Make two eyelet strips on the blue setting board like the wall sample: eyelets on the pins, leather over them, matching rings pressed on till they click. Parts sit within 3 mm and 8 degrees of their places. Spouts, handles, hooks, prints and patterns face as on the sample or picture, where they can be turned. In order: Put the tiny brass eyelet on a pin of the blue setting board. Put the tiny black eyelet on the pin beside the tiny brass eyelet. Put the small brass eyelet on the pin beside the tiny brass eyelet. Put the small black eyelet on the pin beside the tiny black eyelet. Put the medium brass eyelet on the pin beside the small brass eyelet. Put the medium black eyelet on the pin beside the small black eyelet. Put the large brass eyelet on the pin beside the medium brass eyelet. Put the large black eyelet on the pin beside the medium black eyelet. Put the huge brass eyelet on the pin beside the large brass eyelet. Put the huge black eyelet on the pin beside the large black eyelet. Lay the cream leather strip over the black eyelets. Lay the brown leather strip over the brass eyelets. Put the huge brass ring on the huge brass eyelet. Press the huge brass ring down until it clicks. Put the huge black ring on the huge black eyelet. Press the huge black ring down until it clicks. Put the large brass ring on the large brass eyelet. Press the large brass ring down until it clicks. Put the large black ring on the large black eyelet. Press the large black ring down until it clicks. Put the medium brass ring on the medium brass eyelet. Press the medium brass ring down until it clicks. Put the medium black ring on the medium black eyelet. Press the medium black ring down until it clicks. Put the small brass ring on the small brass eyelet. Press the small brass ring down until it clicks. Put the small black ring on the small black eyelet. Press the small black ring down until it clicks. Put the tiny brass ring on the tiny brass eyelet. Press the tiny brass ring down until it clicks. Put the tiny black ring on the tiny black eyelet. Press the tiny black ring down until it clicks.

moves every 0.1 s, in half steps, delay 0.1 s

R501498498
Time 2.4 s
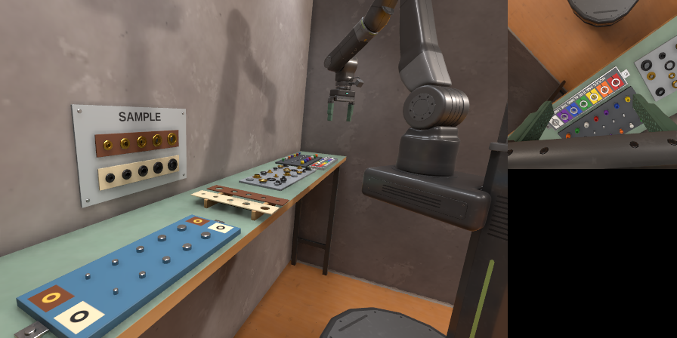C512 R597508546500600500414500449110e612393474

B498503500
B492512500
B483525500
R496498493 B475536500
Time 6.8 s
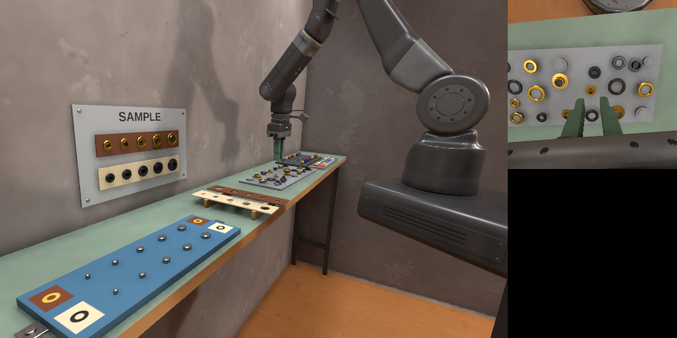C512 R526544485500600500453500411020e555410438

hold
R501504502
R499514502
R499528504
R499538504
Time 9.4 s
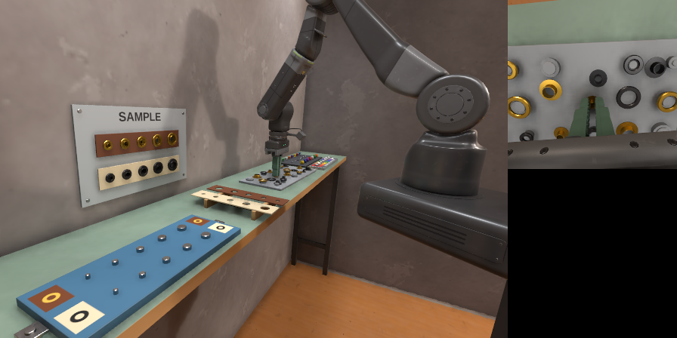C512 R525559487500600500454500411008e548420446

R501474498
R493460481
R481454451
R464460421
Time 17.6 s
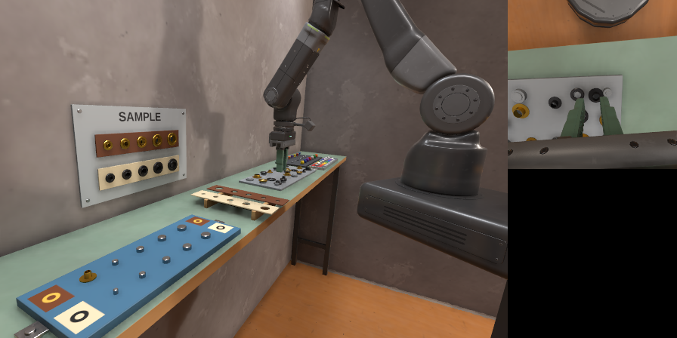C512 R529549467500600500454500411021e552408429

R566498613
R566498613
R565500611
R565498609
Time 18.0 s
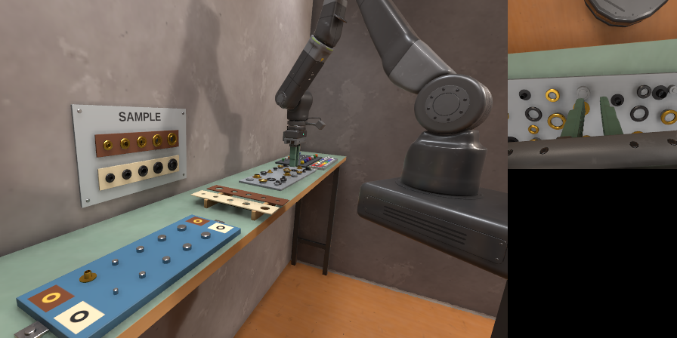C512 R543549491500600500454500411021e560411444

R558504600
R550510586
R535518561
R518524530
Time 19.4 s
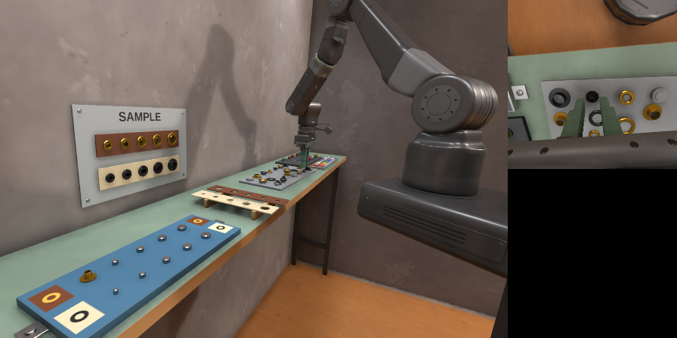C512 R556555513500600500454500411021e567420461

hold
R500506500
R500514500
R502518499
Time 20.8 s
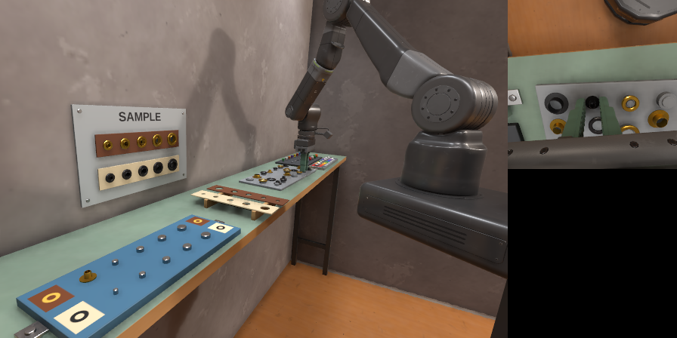C512 R556559513500600500454500411009e566423463

hold
hold
R501490498
R499476498
R493460481
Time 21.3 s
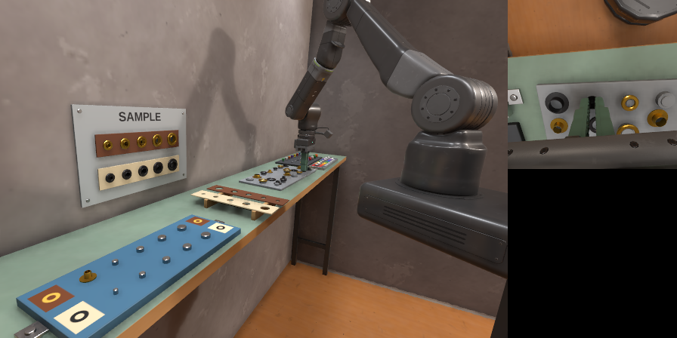C512 R556558513500600500454500411008e566422463

R479452454
R463458423
R450478400
R445492387
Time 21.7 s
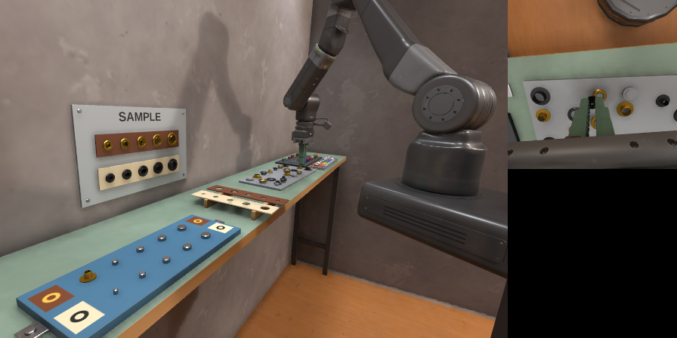C512 R550549502500600501453501411008e566415454

R444498383
R444500383
R444500383
R444498383
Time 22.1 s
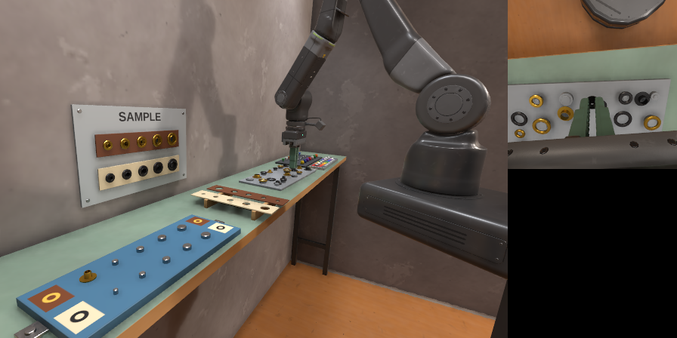C512 R538549477501600501453501411008e558409439

R444498383
R444500383
R444500383
R444498383
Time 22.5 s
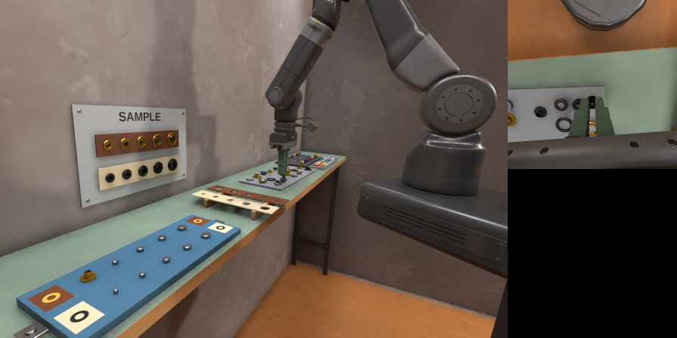C512 R526549452501600501453501411008e551407423

R444498385
R442500385
R442500383
R442500383
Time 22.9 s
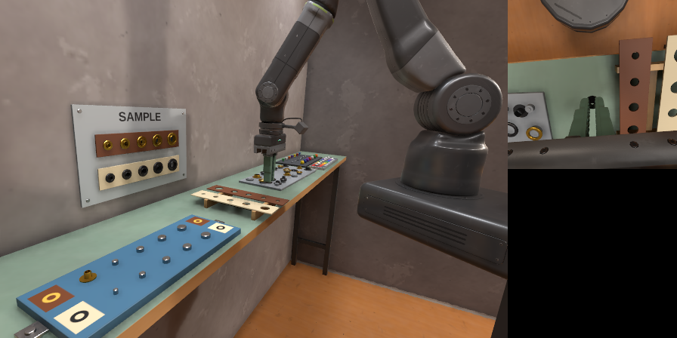C512 R513549427501600501453501411008e545406406

R444500383
R444500383
R442498385
R440498386
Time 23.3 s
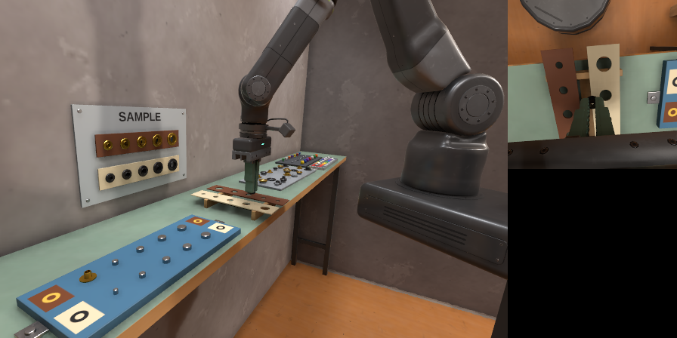C512 R501549402501600501454501411008e542408390

R442500383
R442500383
R442500383
R442498385
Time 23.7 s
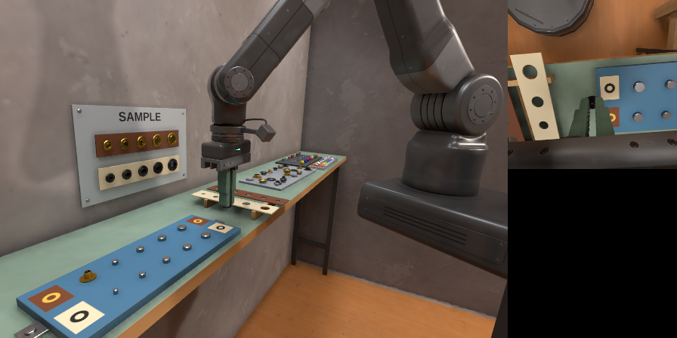C512 R489549377500600501453501411008e539412375

R444498385
R444500385
R442500385
R443500387
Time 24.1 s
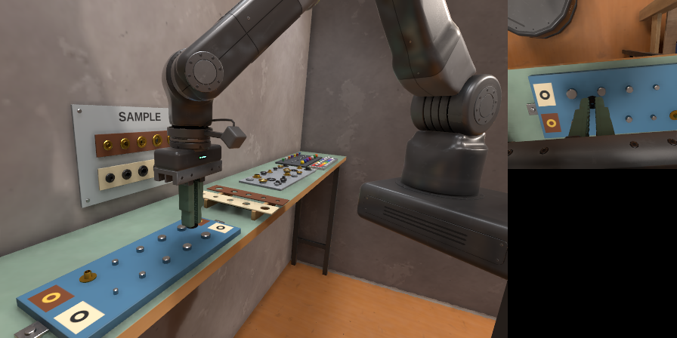C512 R476549351501600501453501411008e536419362

R445500388
R450504398
R458510412
R469518440
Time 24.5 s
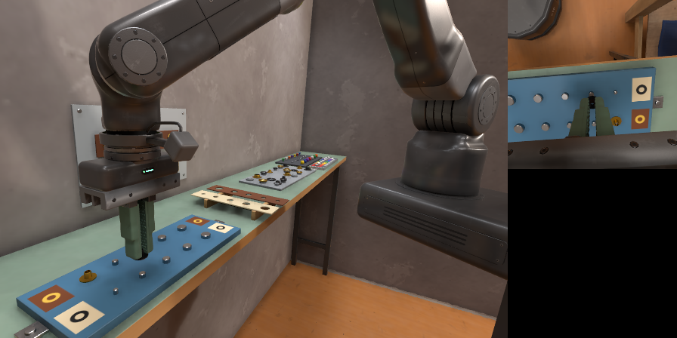C512 R465550328501600501453501411008e532429350

R485524469
R495520491
R500510500
hold
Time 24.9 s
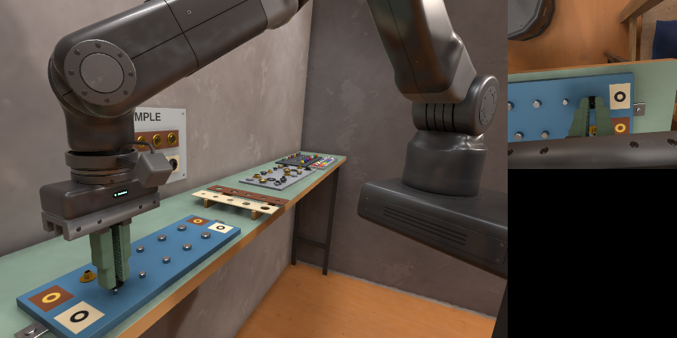C512 R462555322500600500453500411008e529436345

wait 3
R501498504
R502498506
hold
hold
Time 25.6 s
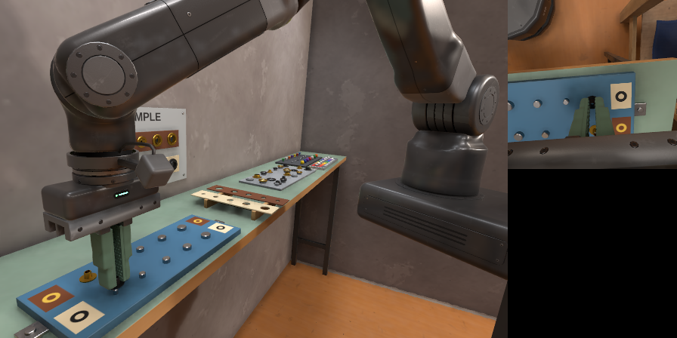C512 R462555322500600500454500411008e529436345

hold
R501504502
R499510502
R498514501
R500514500
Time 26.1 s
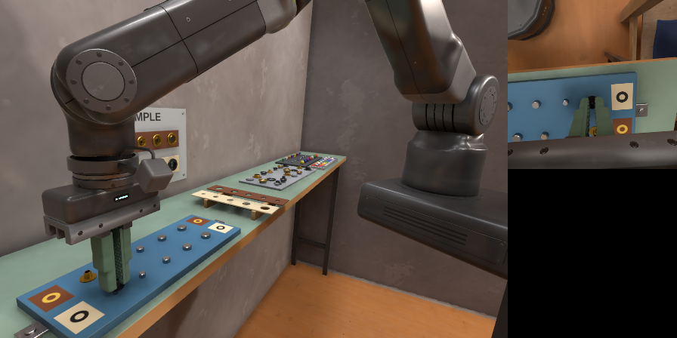C512 R461556322500600500454500411008e529437345

R502512501
R501508502
hold
hold
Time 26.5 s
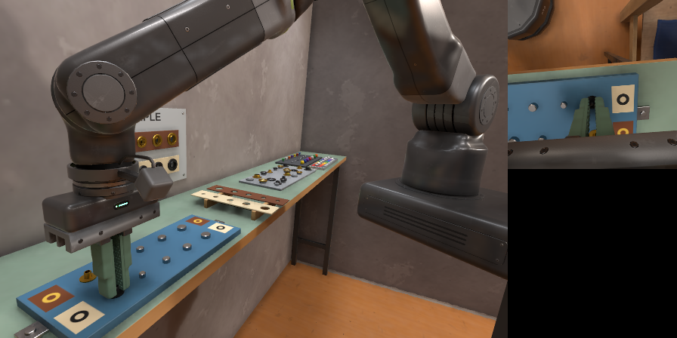C512 R461558322500600500454500411008e528439344

R501502502500500500516
hold
hold
hold
hold
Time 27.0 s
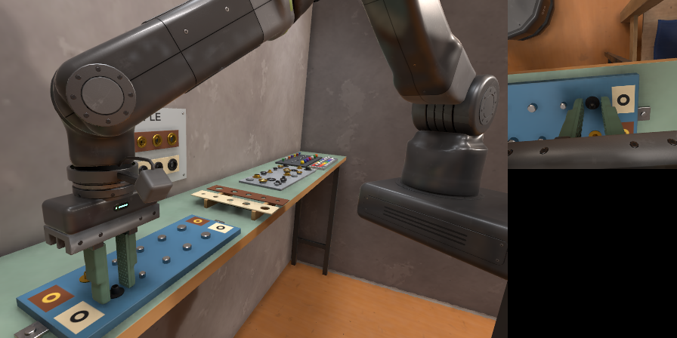C512 R461559322500600500454500411024e528439344

hold
R502490501
R502478501
R507464519
R517458547
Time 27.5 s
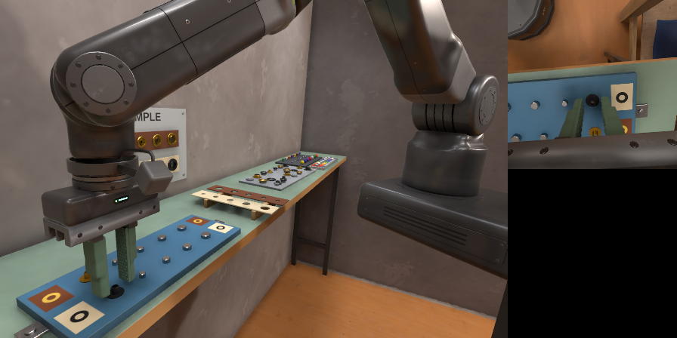C512 R462556322500600500454500411024e529437345

R525462578
R534478603
R538492616
R540498620
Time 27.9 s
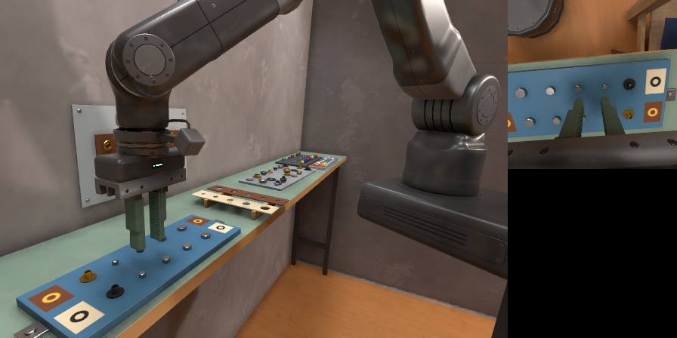C512 R467549340500600500454500411024e532427353

R540498620
R541498622
R541498622
R540500620
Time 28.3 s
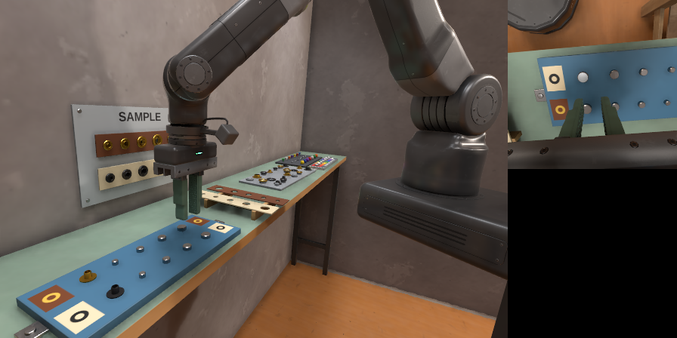C512 R476549366500600500454500411024e534419367

R538500618
R540500620
R540498620
R540498620
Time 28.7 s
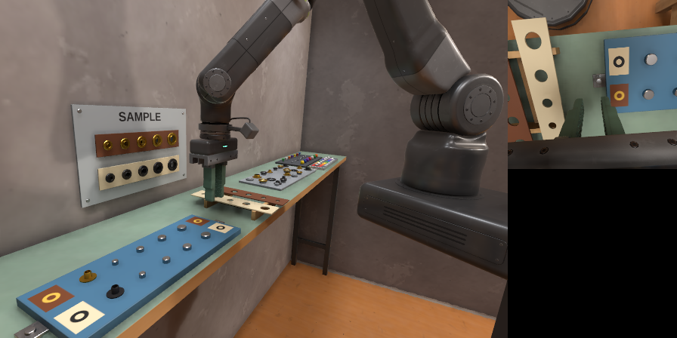C512 R484549392500600500454500411024e535414381

R540498618
R540498620
R540498620
R540500618
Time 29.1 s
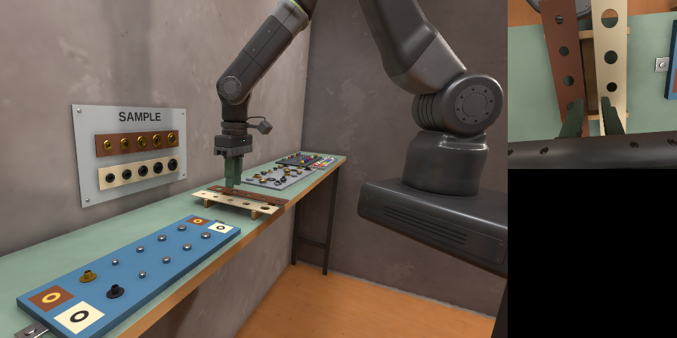C512 R492549417500600500454500411024e537412396

R540498618
R540498620
R540498620
R540500618
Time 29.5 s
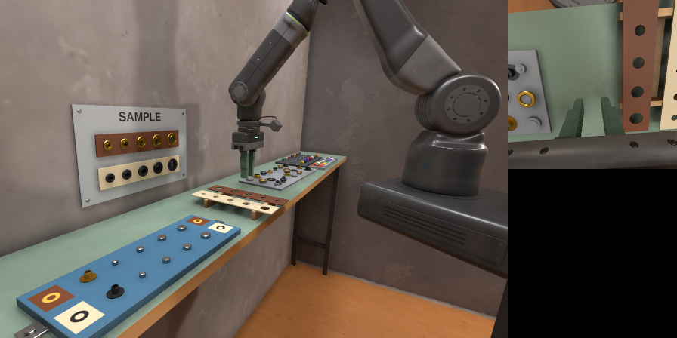C512 R501549443500600500454500411024e539412412

R540500618
R540498618
R542498617
R542498617
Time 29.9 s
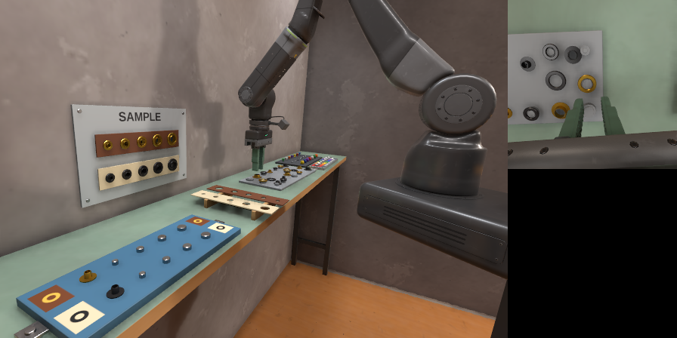C512 R509549469500600500454500411024e543414428

R540498618
R539498616
R536504604
R532512587
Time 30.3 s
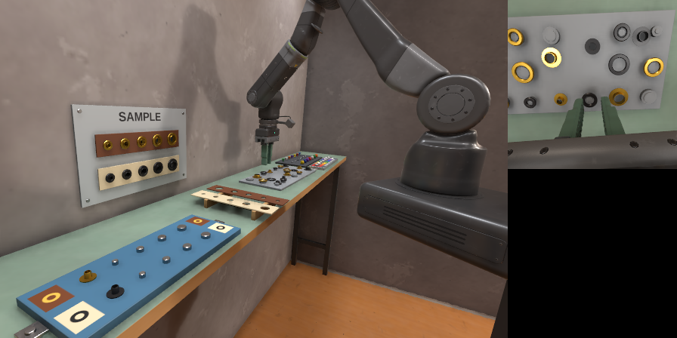C512 R517549494500600500454500411024e548418443

R522520558
R510524528
R502520508
hold
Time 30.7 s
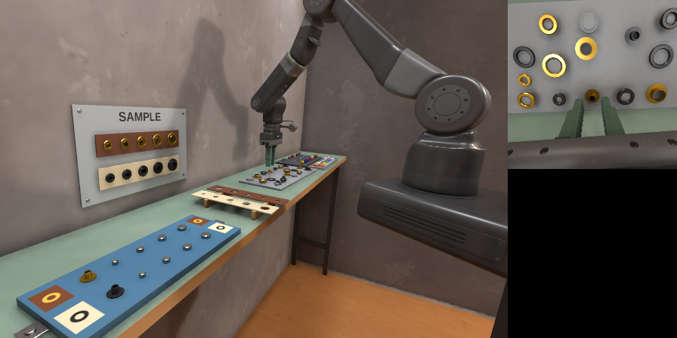C512 R521554504500600500454500411024e549424452

R502500499
hold
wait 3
R501498496
hold
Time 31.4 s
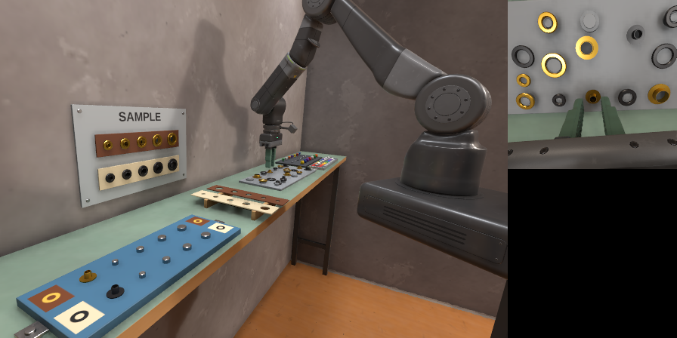C512 R521555505500600500454500411024e549425452

hold
R501500498
hold
hold
R502506499
